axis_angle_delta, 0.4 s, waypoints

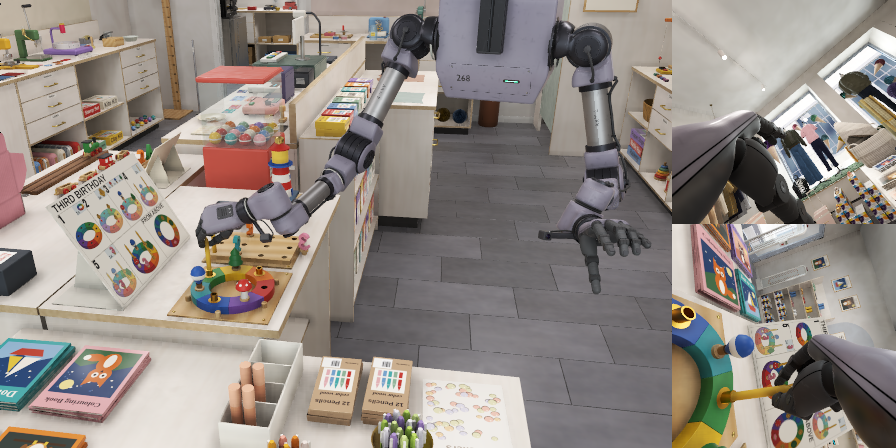R 541 -581 118, -25 -60 -76, 74 -62 25, 0, tips 15 37 125, 21 59 126, 5 44 70, -11 41 62, -27 39 56. L 602 333 269, 84 29 -45, -42 -16 -89, 96, tips 15 12 123, 26 -105 124, 5 -106 125, -16 -106 122, -40 -102 103. Base. Camera 1654 290 779, -83 -38 -41, -42 91 -1

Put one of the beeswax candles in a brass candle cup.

right position: 0.1 0.0 0.8; rotation: 0.16 -0.98 -0.07 0.1; thumb: 0.1 0.5 -0.1; index: 0.0 -0.5 -0.1; ring: 0.0 0.0 0.0; little: 0.0 0.0 0.0
left position: 0.0 0.0 0.0
base: 0.0 0.0 0.0
